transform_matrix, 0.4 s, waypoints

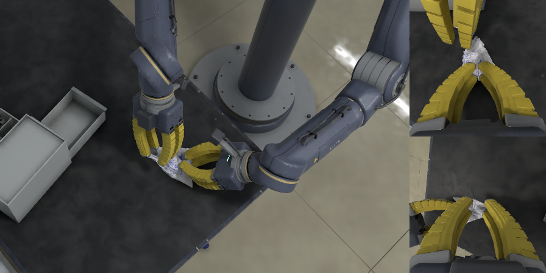R 731 144 64, 22 29 -93, 16 -95 -26, 24. L 686 195 24, 28 -71 -64, -93 -37 1, 4. Camera 1103 449 1115, -40 -22 -89, -68 73 12
right matrix: 0.963 0.165 0.215 0.731 0.098 -0.952 0.290 0.144 0.253 -0.258 -0.933 0.064; gripper: 0.024
left matrix: 0.243 -0.928 0.282 0.686 -0.596 -0.372 -0.711 0.195 0.765 0.005 -0.644 0.024; gripper: 0.004

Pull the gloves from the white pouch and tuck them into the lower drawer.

right matrix: 0.875 0.172 0.453 0.730 0.053 -0.963 0.263 0.148 0.481 -0.206 -0.852 0.057; gripper: 0.007
left gripper: 0.006
